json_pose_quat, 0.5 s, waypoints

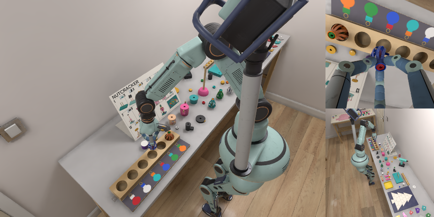R 306 335 156, 0 -1 -100, 21 98 -1, 17, tips 0 -15 147, 16 8 146, -15 9 146. Base. Camera -166 748 970, 49 -53 -70, -77 -63 -6
{"arm": {"position": [0.306, 0.335, 0.156], "rotation": [0.001, 0.107, 0.994, -0.004], "gripper": 0.017, "thumb": [0.000, -0.015, 0.147], "index": [0.016, 0.008, 0.146], "middle": [-0.015, 0.009, 0.146]}, "base": [0.000, 0.000, 0.000]}

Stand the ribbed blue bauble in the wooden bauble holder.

{"arm": {"position": [0.305, 0.342, 0.143], "rotation": [-0.004, 0.107, 0.994, 0.001], "gripper": 0.013, "thumb": [0.000, -0.014, 0.146], "index": [0.014, 0.007, 0.145], "middle": [-0.012, 0.007, 0.145]}}
